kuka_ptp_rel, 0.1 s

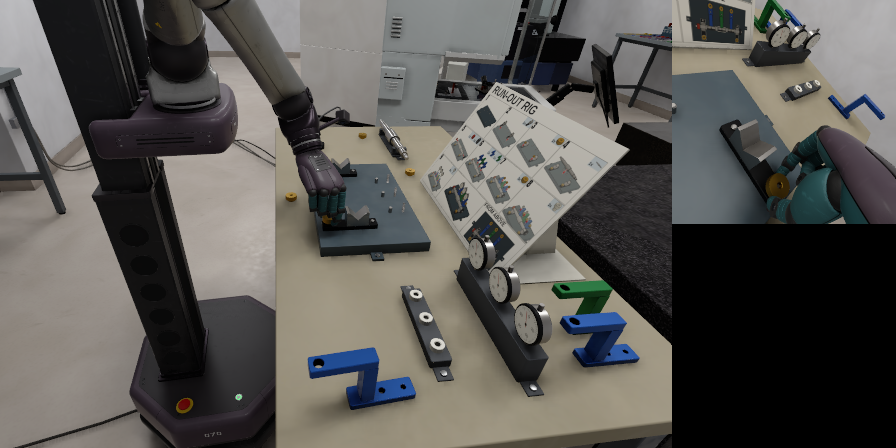R joints 77 53 49 136 52 -60 -40, 320 -248 913, 2 1 -100, 38 -92 0, 11, tips 14 28 125, 17 64 126, 7 43 70, -10 41 63, -22 40 57. Torso joints 770. Base. Camera 198 -904 1331, 17 82 -55, 98 -18 4

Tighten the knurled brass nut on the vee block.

GRIP(9.1)
SET_thumb({thumb_x -1.8, thumb_y -12.1, thumb_z 3.3})
SET_index({index_x -1.8, index_y 11.2, index_z 2.9})
